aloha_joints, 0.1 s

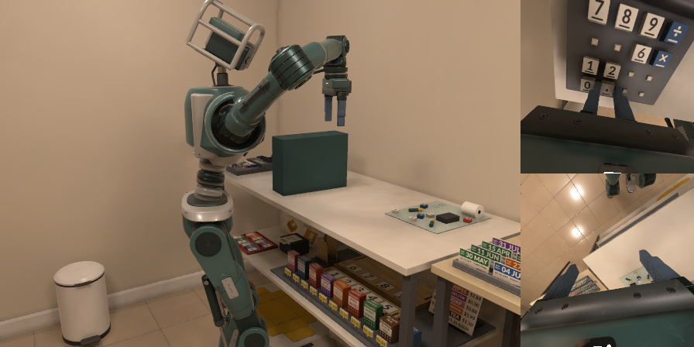R joints 147 55 -116 115 -53 98 -124, 343 -237 397, 0 0 -100, 0 100 0, 110. L joints 87 99 -132 42 127 -63 134, 111 791 46, 0 -1 -100, 35 -94 1, 24. Torso joints 469. Base. Camera -62 -1488 562, 14 96 -24, 99 -15 -2
[1.512, 1.723, -2.296, 0.728, 2.223, -1.100, 2.334, 0.22, 2.565, 0.956, -2.020, 2.011, -0.921, 1.709, -2.170, 1.00, 0.469, 0.000, 0.000, 0.000]

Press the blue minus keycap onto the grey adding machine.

[1.513, 1.723, -2.297, 0.729, 2.224, -1.099, 2.333, 0.33, 2.564, 0.956, -2.021, 2.012, -0.922, 1.708, -2.170, 1.00, 0.469, 0.000, 0.000, 0.000]
